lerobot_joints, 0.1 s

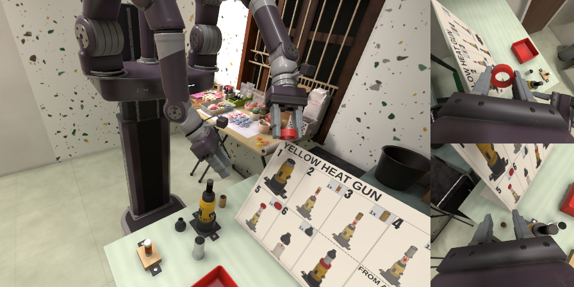R joints -21 22 63 85 154 34 6, 456 20 973, 51 45 -73, 67 -74 0, 43. L joints 1 -1 72 65 81 25 74, 564 108 1123, 59 -40 -70, -56 -83 1, 45. Torso joints 850. Base. Camera 817 -342 1363, -65 55 -52, 60 80 10
{"right_j1.pos": -20.9, "right_j2.pos": 22.3, "right_j3.pos": 62.8, "right_j4.pos": 85.5, "right_j5.pos": 154.5, "right_j6.pos": 34.3, "right_j7.pos": 5.7, "right_grip.pos": 46, "left_j1.pos": 1.2, "left_j2.pos": -1.3, "left_j3.pos": 72.2, "left_j4.pos": 65.1, "left_j5.pos": 80.5, "left_j6.pos": 24.8, "left_j7.pos": 74.3, "left_grip.pos": 48, "t1.pos": 849.5, "forward.pos": 0.0, "left.pos": 0.0, "turn_left.pos": 0.0}

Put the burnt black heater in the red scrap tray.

{"right_j1.pos": -18.1, "right_j2.pos": 13.4, "right_j3.pos": 59.9, "right_j4.pos": 92.9, "right_j5.pos": 151.0, "right_j6.pos": 30.4, "right_j7.pos": 9.5, "right_grip.pos": 46, "left_j1.pos": 1.2, "left_j2.pos": -1.4, "left_j3.pos": 72.3, "left_j4.pos": 65.1, "left_j5.pos": 80.7, "left_j6.pos": 24.6, "left_j7.pos": 74.2, "left_grip.pos": 37, "t1.pos": 849.5, "forward.pos": 0.0, "left.pos": 0.0, "turn_left.pos": 0.0}
